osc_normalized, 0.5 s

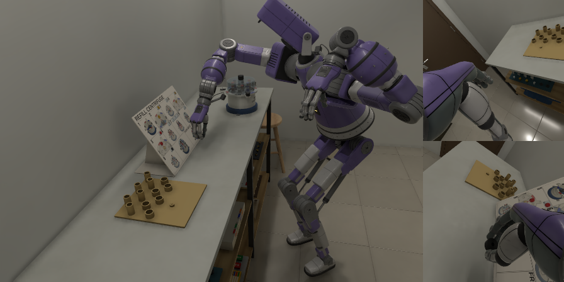R 576 -94 89, 0 0 -100, 77 64 0, 18, tips 14 30 124, 24 63 125, 7 63 125, -10 43 55. L 330 400 341, 0 0 -100, -92 -39 0, 96, tips 15 12 123, 21 -106 124, 4 -106 125, -13 -107 122. Base. Camera 907 1203 731, -25 -86 -45, -95 31 -7

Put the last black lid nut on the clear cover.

[0.000, 0.000, 0.000, 0.000, 0.000, 0.000, 0.94, 0.011, 0.001, -0.001, 0.000, 0.000, 0.000, 0.000, 0.000, 0.000, 0.000, 0.000, 0.000, 0.000, 0.000, 0.000, 0.000, 0.000, 0.000, -1.00, 0.000, 0.000, 0.000, 0.000, 0.000, 0.000, 0.000, 0.000, 0.000, 0.000, 0.000, 0.000, -0.368, -0.542, 0.000]
